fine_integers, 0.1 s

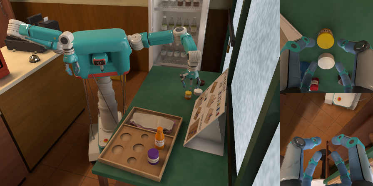R 329 -165 221, 0 -1 -100, 54 84 -1, 32, tips 0 -22 123, 23 0 123, 0 23 123, -23 0 123. L 436 566 87, -1 0 -100, -37 -93 0, 60, tips 0 37 123, 37 0 123, 0 -37 124, -37 0 123. Base. Camera 1573 73 841, -83 11 -55, 16 99 -3
32895,-16499,22057,8853,30111,-115,3228,0,-2246,12284,2298,0,12298,0,2322,12325,-2287,0,12277,43569,56609,8723,-30847,5930,151,6025,0,3676,12340,3695,0,12318,0,-3689,12357,-3714,0,12320,0,0,0

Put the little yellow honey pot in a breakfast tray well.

32910,-16473,22064,8855,30122,-119,3238,0,-2244,12289,2345,0,12357,0,2312,12329,-2345,0,12287,43628,56502,8559,-30846,5932,153,6040,0,3622,12338,3733,0,12314,0,-3699,12350,-3723,0,12314,-13,-1,2
